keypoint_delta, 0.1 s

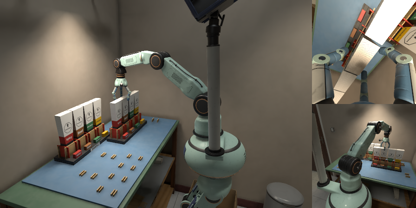R -245 405 1467, 1 100 -2, -95 2 32, 82, tips 0 -50 147, 42 24 147, -42 25 147. Base. Camera 693, 0 29 96, 100 -1 0

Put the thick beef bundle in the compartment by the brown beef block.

R507466495535499489465501513t500483500i516510500m484509500
